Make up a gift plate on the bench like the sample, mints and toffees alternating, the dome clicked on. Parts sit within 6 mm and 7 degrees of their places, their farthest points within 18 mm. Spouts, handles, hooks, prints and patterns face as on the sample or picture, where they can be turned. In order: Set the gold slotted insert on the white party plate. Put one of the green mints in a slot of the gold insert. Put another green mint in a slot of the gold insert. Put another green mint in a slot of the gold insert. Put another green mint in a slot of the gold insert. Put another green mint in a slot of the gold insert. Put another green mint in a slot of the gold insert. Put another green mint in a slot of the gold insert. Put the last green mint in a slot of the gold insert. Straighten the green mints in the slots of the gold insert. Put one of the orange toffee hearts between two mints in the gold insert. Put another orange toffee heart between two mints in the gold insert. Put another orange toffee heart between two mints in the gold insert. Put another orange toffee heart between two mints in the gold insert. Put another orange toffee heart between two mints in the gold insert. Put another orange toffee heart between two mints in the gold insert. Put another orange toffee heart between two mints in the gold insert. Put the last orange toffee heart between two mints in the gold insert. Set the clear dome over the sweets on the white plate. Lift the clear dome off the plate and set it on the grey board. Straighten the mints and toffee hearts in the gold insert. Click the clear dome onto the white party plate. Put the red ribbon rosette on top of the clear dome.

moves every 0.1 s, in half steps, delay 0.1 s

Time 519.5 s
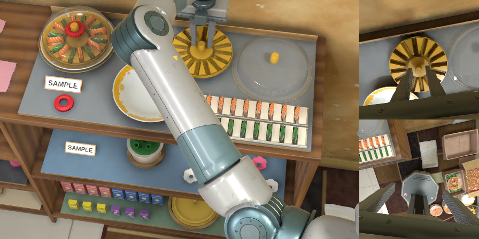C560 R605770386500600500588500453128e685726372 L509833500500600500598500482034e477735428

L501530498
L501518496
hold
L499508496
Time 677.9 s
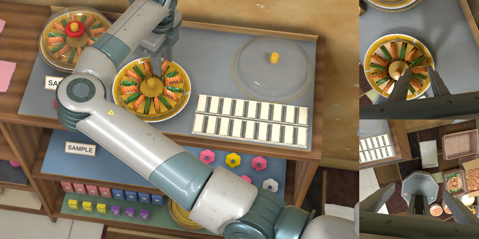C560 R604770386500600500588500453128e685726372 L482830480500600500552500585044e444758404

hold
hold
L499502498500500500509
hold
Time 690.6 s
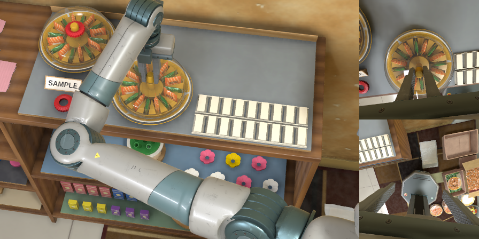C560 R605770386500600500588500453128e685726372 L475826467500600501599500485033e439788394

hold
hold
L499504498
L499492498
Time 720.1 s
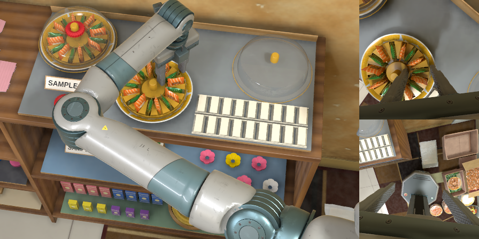C560 R605770386500600500588500453128e685726372 L488834475494600508580500560059e442772401

hold
L501474496
L499452498500496500497
L493442506497478497500
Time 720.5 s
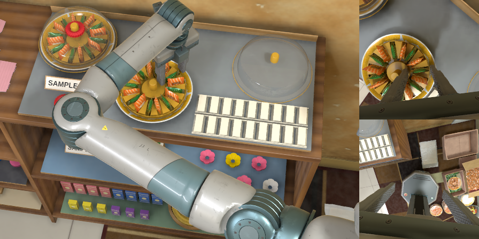C560 R605770386500600500588500453128e685726372 L488831475494600508580500560056e442771401

L483454513492458494497
L476478519489442491500
L477494521490438488500
L483502515493454491500
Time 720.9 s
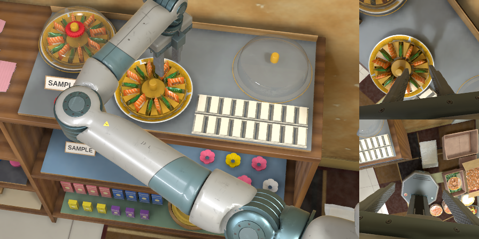C560 R605770386500600500588500453128e685726372 L485826478497600502564500577053e443768403

L491502507496474495500
L498500501
hold
hold
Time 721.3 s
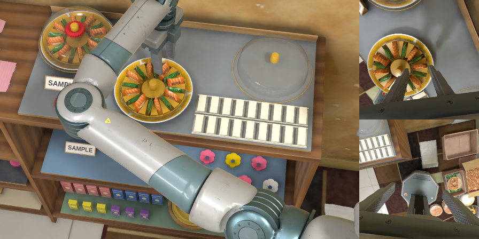C560 R605770386500600500588500453128e685726372 L484826479500600500551500586053e444767404

hold
L499514498496500493500
L498526499492500488500
L497532497492500488500
L499528496
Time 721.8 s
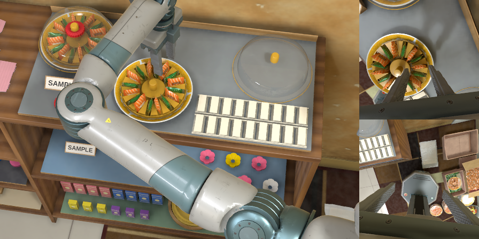C560 R605770386500600500588500453128e685726372 L483828480504600497551500586053e444767405

hold
L501506498
hold
L499500498500500500497
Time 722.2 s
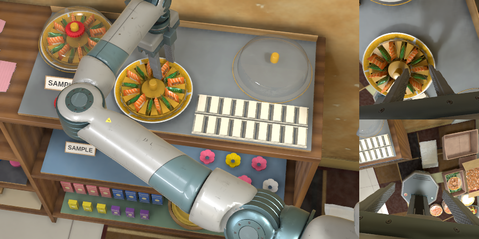C560 R605770386500600500588500453128e685726372 L483831479506600496551500586053e444767405

hold
hold
L501500498500500500497
hold
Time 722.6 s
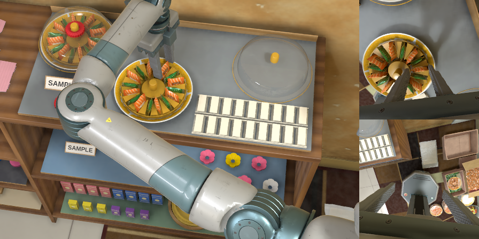C560 R605770386500600500588500453128e685726372 L483831480506600496551500586047e444767405

L501500498502500499497
hold
L501500498502500499497
L501500498500500500500
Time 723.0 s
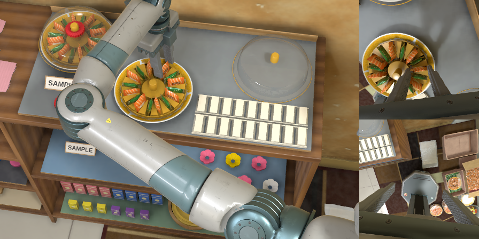C560 R605770386500600500588500453128e685726372 L483831480507600496551500586044e444768404

hold
hold
L501496498
L501490496501500502500
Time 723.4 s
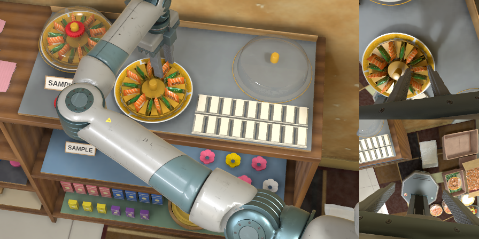C560 R605770386500600500588500453128e685726372 L483831480507600496551500586044e444767405

L501486498504500507500
L503486497510500514500
L505490496514500519500
L505496496514500521500
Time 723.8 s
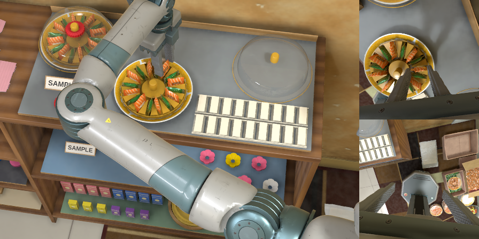C560 R605770386500600500588500453128e685726372 L484829480500600500551500586044e444767404

L503502497509500516500
L503508497505500509500
L501512498
L501514498
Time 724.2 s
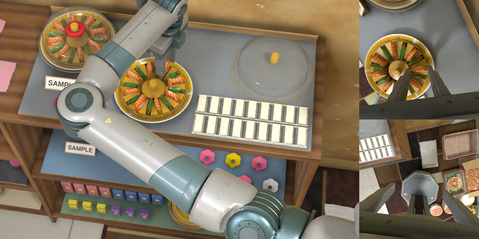C560 R605770386500600500588500453128e685726372 L484830480493600504551500586044e444767404

hold
hold
L501502498
L501502498500500500509
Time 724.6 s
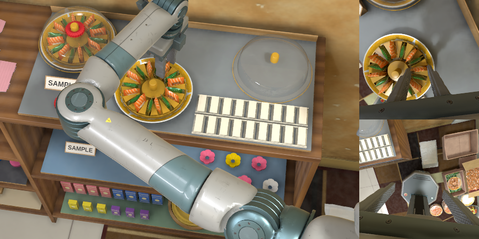C560 R605770386500600500588500453128e685726372 L484831480493600504551500586044e444767404

hold
hold
hold
hold
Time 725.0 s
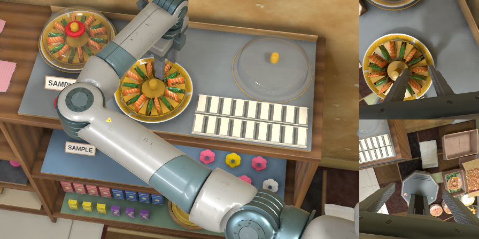C560 R605770386500600500588500453128e685726372 L484831480493600504551500586053e444767405

hold
L501482496
L499468496500496500507
L488462501499478496500
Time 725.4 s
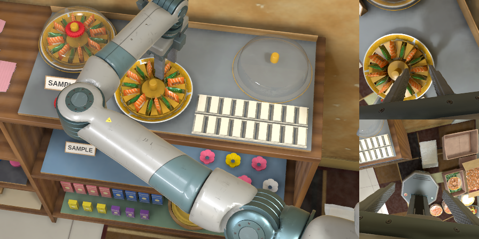C560 R605770386500600500588500453128e685726372 L484829479493600504551500586055e444767404

L476468505498458492500
L467484509497442488500
L465498510497438488500
L475504507498454492500
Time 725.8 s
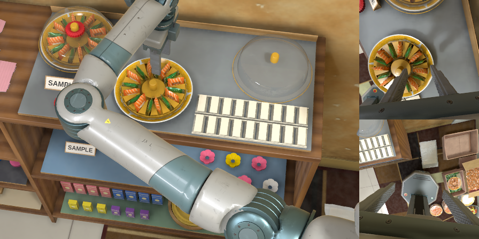C560 R605770386500600500588500453128e685726372 L480826481498600501525500597060e443767404

hold
hold
L501500498500498500500
hold
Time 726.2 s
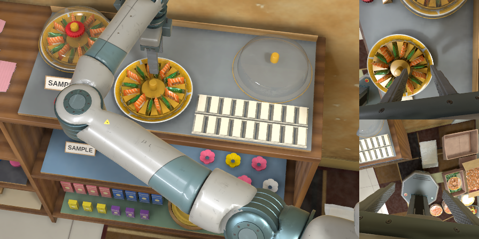C560 R605770386500600500588500453128e685726372 L478826482500600500515500599060e443767404

hold
L499526496499500490500
L498546494497500482500
L496552495497500482500
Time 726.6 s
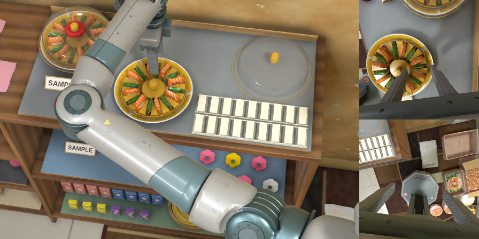C560 R605770386500600500588500453128e685726372 L478828482502600500515500599060e443767404

L497538497
L501520498
hold
hold
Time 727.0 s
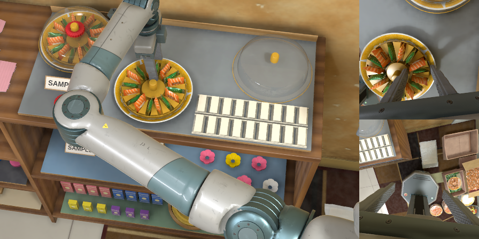C560 R605770386500600500588500453128e685726372 L478834481509600499515500599060e442771402

L499500496500500500497
hold
L499500498
L501500498500500500497
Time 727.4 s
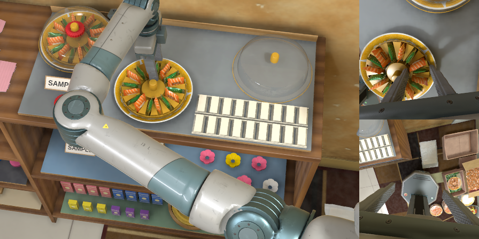C560 R604770386500600500588500453128e685726372 L477834481509600499515500599057e442771402

hold
L501500498500500500497
hold
L501500498500500500497
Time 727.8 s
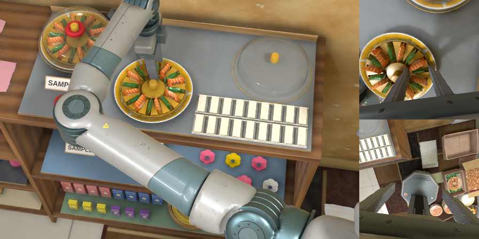C560 R605770386500600500588500453128e685726372 L478834481509600498515500599050e442770402

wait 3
L499496498
L499490498501500502500
L501486498503500510500
L503486497503500520500
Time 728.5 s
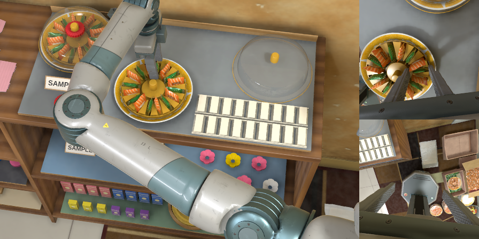C560 R605770386500600500588500453128e685726372 L478833481508600498515500599050e442770402

L503490497506500528500
L503496497506500528500
L503502497503500520500
L501508498
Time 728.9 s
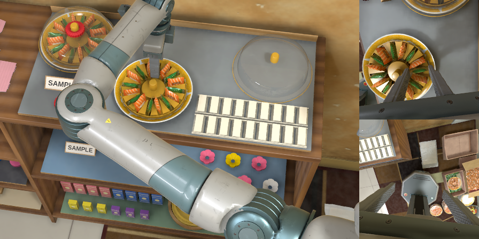C560 R605770386500600500588500453128e685726372 L478832481493600501515500599050e444767405

L501510496
L501512496
L501510496
hold
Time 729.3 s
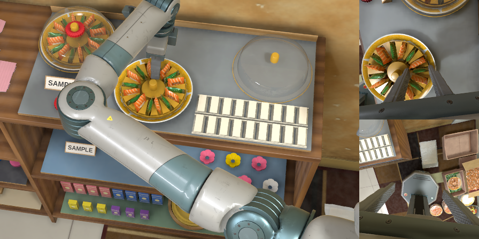C560 R604770386500600500588500453128e685726372 L478834481491600501515500599050e444767405

hold
L499500498500500500509
hold
hold
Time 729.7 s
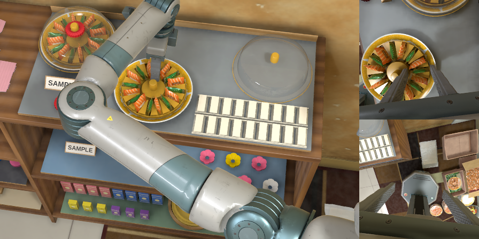C560 R605770386500600500588500453128e685726372 L478834481491600501515500599059e444767405

L501500498
hold
hold
L501474498
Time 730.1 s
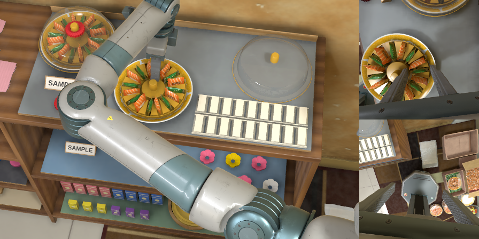C560 R605770386500600500588500453128e685726372 L478834481491600501515500599059e444767405

L499452496500496500497
L489444497501478496500
L478456496500458492497
L468478497501440487500
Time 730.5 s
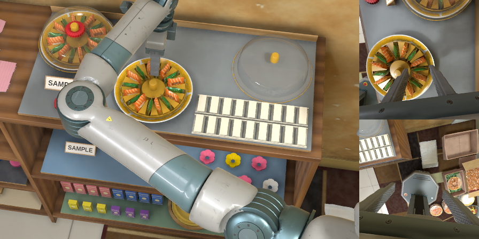C560 R605770386500600500588500453128e685726372 L477827481493600500505500600053e444766404

L466494499503438487500
L476504496501454489500
hold
L497500497
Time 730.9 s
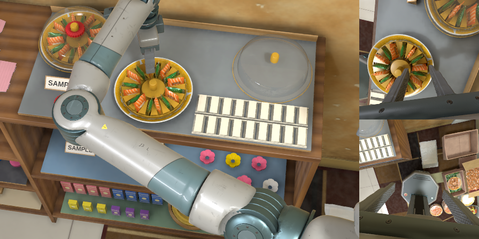C560 R604770386500600500588500453128e685726372 L472826481500600500477500597053e442770402

hold
hold
hold
L501514498499500511500
L503526497497500518500
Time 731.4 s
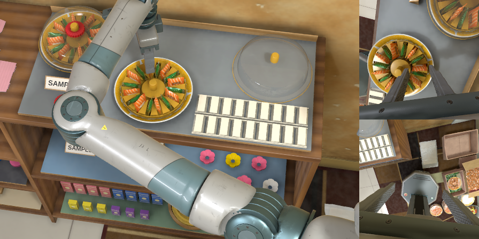C560 R605770386500600500588500453128e685726372 L472826481500600500476500597053e442770402

L505532496497500518500
L503526497
hold
hold
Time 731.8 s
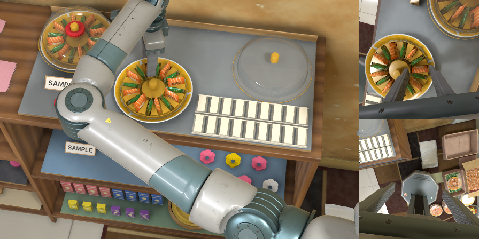C560 R605770386500600500588500453128e685726372 L473830481492600498476500597053e444767404

L499502496
L501500496500500500497
L501500498
hold
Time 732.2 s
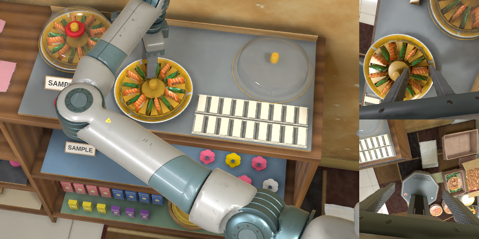C560 R604770386500600500588500453128e685726372 L472831481492600498476500597053e443767404

L501500498500500500497
hold
L501500496500500500497
hold
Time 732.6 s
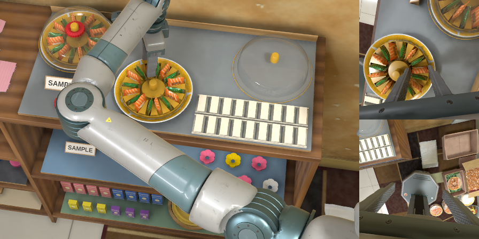C560 R605770386500600500588500453128e685726372 L473831481492600498476500597044e444767404

L499500498500500500497
L499500498
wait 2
L501494498e501500504
L501490498501500498500
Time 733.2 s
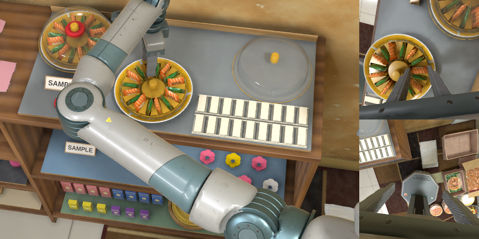C560 R605770386500600500588500453128e685726372 L472831481492600498476500597044e444767404

L499488498504500491500
L497488497505500482500
L495490497506500476500
L493496498506500476500
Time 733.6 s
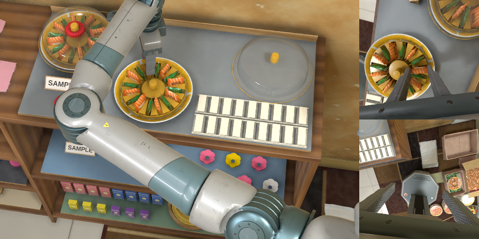C560 R605770386500600500588500453128e685726372 L472829481500600500476500597044e442771402

L496502499505500482500
L499508498
L501512498
L501512498500500500500
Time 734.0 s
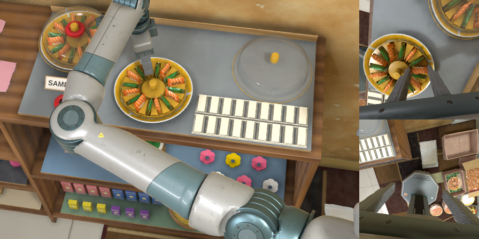C560 R604770386500600500588500453128e685726372 L471830481508600502476500597044e440775399

hold
L499506498
hold
L501502498500500500509
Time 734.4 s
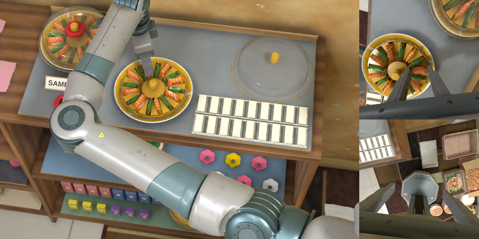C560 R605770386500600500588500453128e685726372 L471831481508600502476500597044e440775399

hold
hold
hold
hold
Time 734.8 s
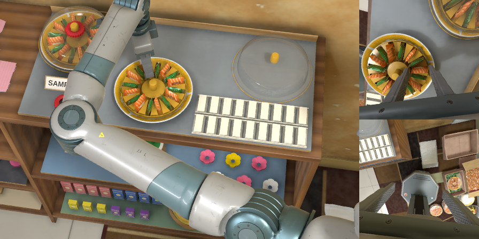C560 R605770386500600500588500453128e685726372 L472831481508600502476500597053e440775399

hold
L499482496
L499468496500502500500
L498466494500512500500
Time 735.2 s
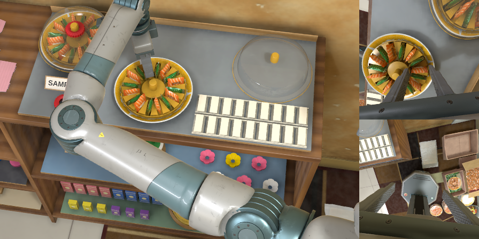C560 R605770386500600500588500453128e685726372 L471829481508600502476500597053e440775399

L497476490501528502500
L491484484501558504500
L483488478501586504507
L479492470499608504500
